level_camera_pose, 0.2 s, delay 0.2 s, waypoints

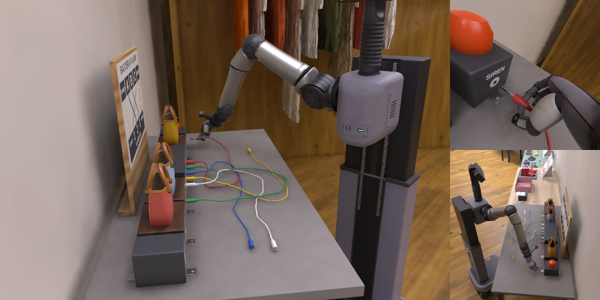R -127 530 1566, -45 89 -10, -22 0 98, 4, tips 15 27 90, 15 49 92, 6 38 53, -8 37 47. Base. Camera 562, -1 35 94, 100 4 0
R468633642455589490478500598004t500500500i500500500m500500500r500500500 B500500500

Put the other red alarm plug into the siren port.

R463633641453588488474499597000t501505498i501495498m500500501
